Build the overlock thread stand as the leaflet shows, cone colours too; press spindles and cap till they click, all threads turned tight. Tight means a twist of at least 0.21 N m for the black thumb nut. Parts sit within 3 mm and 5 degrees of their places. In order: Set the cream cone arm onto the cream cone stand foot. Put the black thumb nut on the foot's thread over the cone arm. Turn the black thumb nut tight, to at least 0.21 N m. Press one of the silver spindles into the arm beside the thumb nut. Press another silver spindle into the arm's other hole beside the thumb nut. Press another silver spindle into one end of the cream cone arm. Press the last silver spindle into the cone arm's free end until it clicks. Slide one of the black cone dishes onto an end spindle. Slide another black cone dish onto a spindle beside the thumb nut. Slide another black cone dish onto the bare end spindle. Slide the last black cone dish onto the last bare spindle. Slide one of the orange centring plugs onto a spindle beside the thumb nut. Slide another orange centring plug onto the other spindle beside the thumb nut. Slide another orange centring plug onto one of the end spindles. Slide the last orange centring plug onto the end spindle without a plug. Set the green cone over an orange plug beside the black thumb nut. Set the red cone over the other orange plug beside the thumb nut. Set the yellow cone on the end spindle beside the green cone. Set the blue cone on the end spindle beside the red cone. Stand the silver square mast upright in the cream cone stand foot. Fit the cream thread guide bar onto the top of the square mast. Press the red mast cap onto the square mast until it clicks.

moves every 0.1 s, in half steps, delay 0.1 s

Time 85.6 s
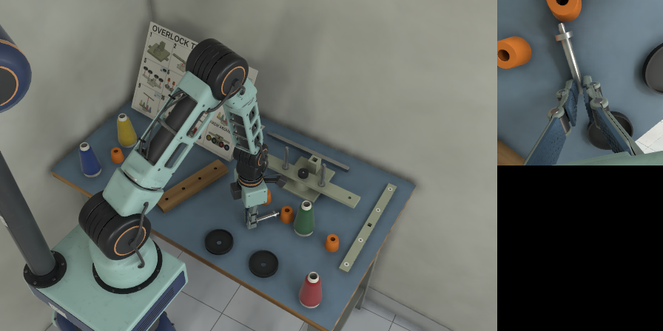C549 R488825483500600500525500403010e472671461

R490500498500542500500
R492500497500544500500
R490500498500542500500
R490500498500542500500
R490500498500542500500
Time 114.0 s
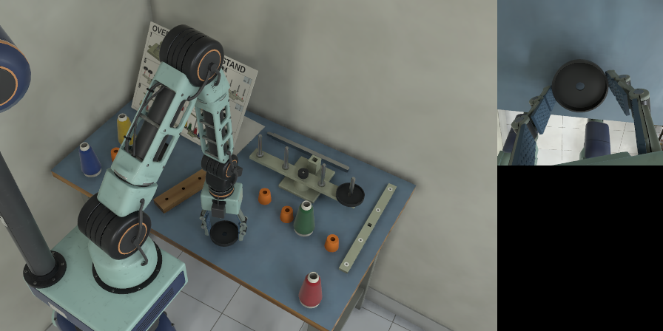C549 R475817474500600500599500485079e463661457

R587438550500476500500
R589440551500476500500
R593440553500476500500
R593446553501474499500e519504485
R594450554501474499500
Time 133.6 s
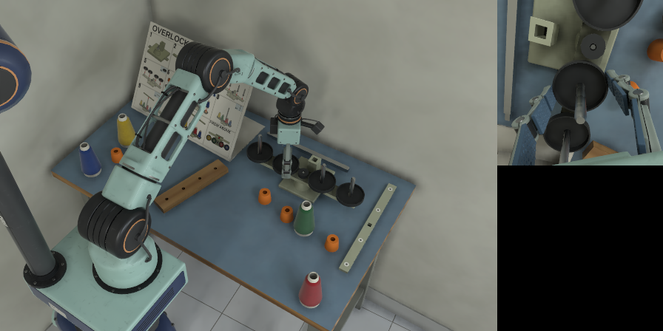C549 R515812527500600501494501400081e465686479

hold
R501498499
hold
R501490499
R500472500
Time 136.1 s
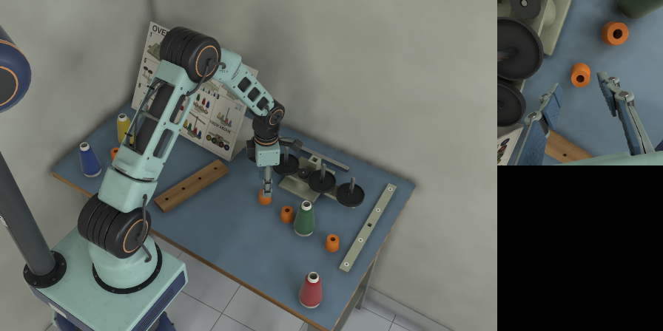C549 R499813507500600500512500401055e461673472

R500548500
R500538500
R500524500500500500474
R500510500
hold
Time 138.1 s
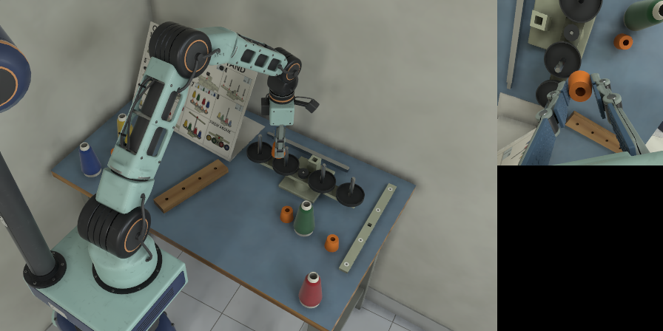C549 R511784521500600501499501400034e457669470

R523508531501508499500
R512510516
hold
hold
hold
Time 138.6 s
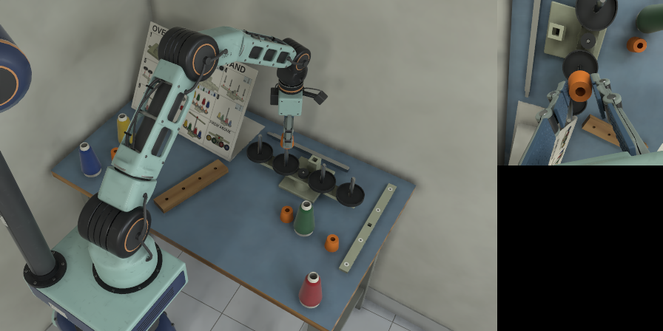C549 R515785527501600501494501400034e459672472

R500510500
R501522501
R501530501
R499536501
R499552501
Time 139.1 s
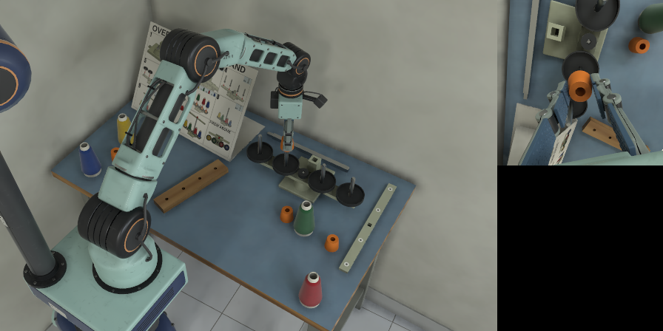C549 R515789527501600501494501400034e460675474

R499568501500500500500
R500566500
R500556500
R500540500
R501522501
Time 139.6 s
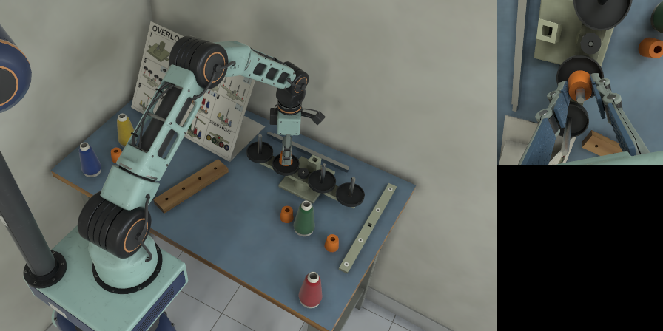C549 R515805527500600501494501400034e464683478

R500508500
hold
hold
hold
R500500500500500500513
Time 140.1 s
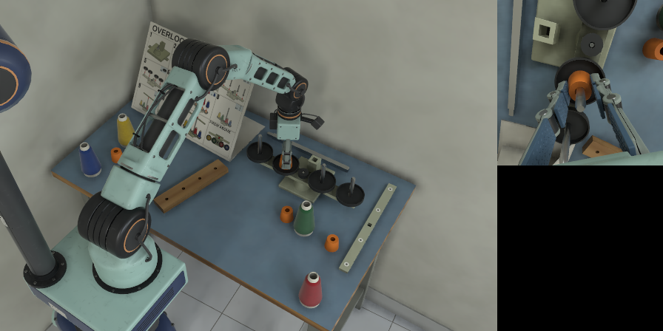C549 R515807527501600501494501400034e464684479

hold
hold
hold
R500488500
R500470500
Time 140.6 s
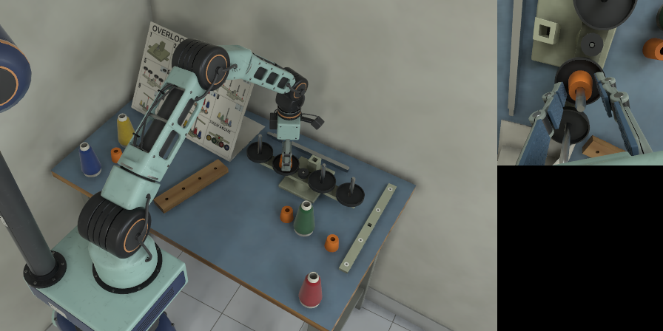C549 R515806527501600501494501400047e464683478

R500446500
R500424500
R500420497
R500434492499504501500
R499458476499510501500
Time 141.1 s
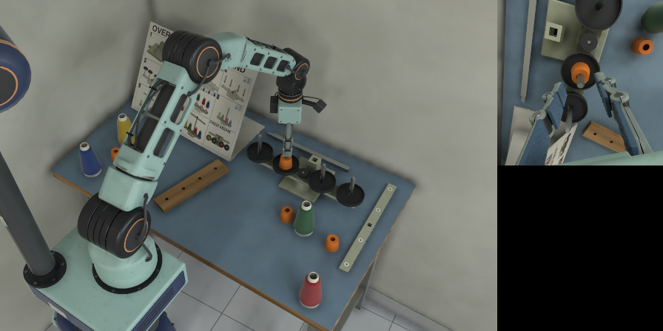C549 R515789526501600501493501400047e460674473

R500482453499520501500
R500502426500530500500
R499518405500538500500
R498540395499542501508
R499560400499542501500
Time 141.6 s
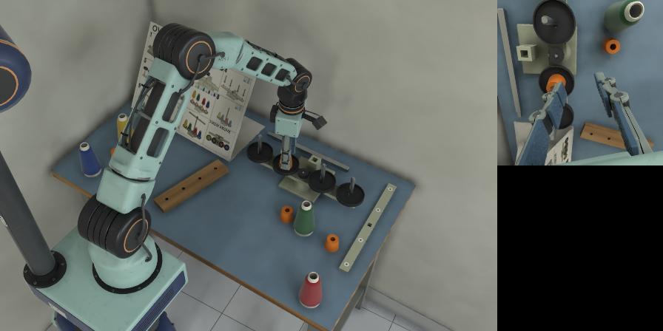C549 R515790506500600501465501406047e458666466

R499578416499534501500
R498584439499524501500
R499574460497516500500
R501554477499510499500
R499532490500504500500
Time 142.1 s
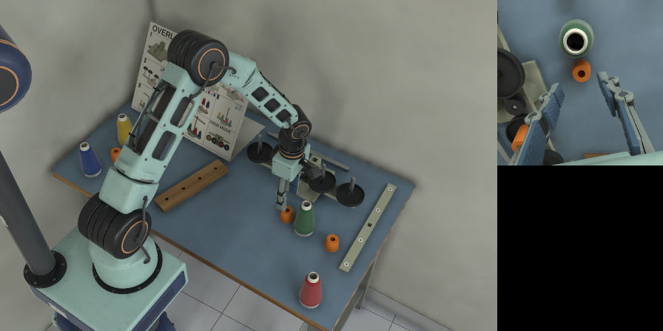C549 R515810491500600500446500416055e465671467

R499514496
R500502500500500500500
hold
hold
R501514501
R504530502
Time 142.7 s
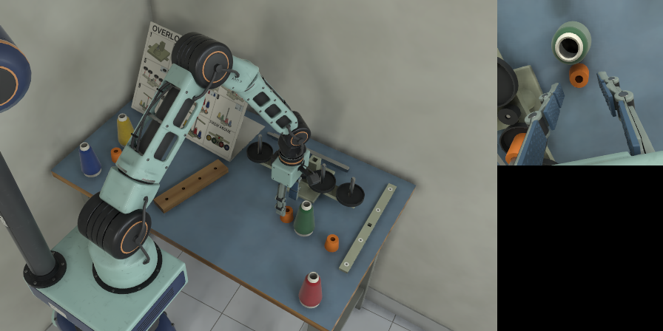C549 R515812490500600500445500416055e466673468

R503544500
R501546499
R500536500
R499522501500500500475
R500510500
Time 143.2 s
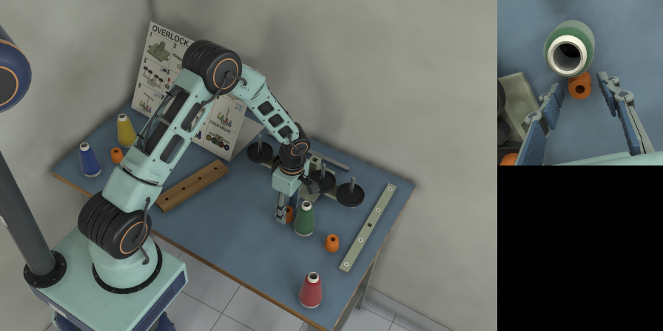C549 R515822490500600500445500416055e471680471

hold
hold
R500500500
hold
R500496500500500500495
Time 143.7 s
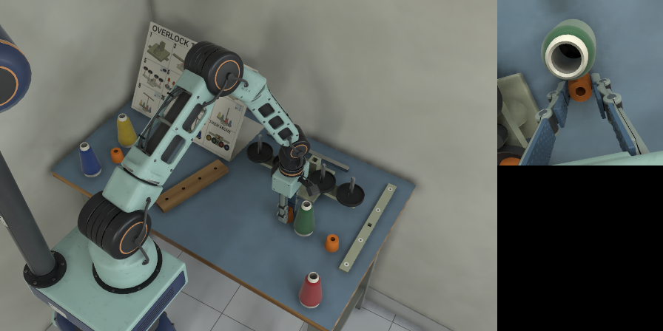C549 R515823490500600500445500416034e471680471

R503480503
R507458504
R521432516500496500500
R532414528500492500500e482466481
R543400534500492500500
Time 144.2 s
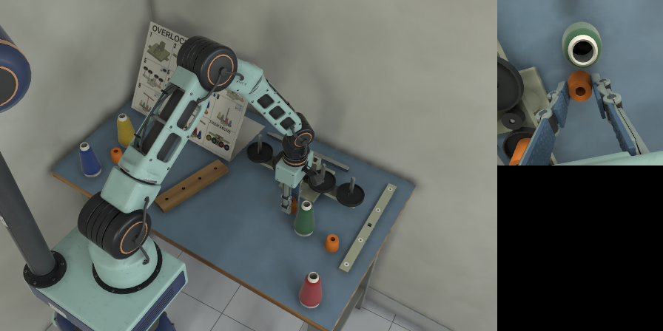C549 R519809494500600500448500415034e467673468

R547394536501492499500
R545398537500490500500
R547406538500490500500
R554438543500490500500
R559470546501488499500
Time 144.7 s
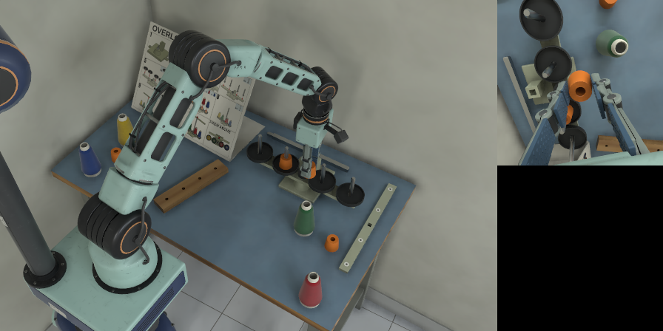C549 R532784504500600500455501411034e466670465

R548500540501490499500
R534510528501494499500
R518508513501496499500
R505502506
hold
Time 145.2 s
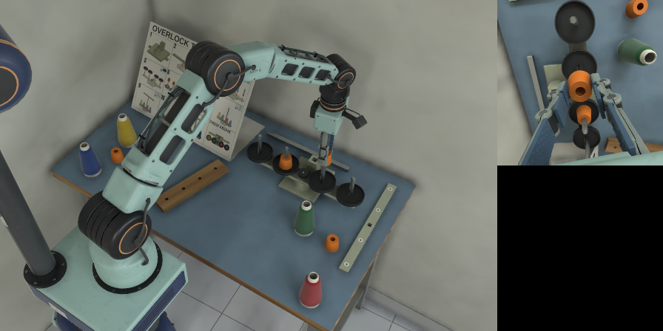C549 R540784510501600501461501408034e472677468

hold
R500514500
R503524500499500501500
R503530500
R501534501
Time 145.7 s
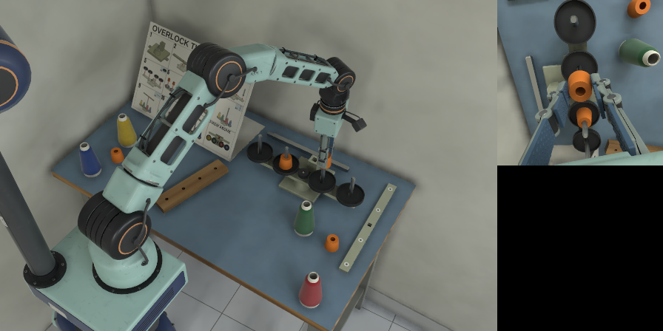C549 R540788510500600500461500408034e473680469

R500552500
R500566500
R500570500
R500560500
R500538500
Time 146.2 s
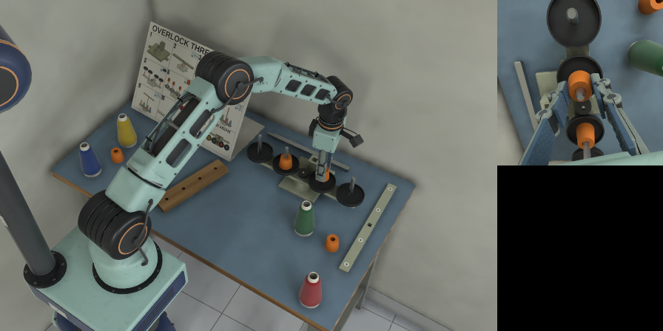C549 R540804510500600500460500408034e476688472

R500522500
R500508500
hold
hold
hold
R500500500500500500512
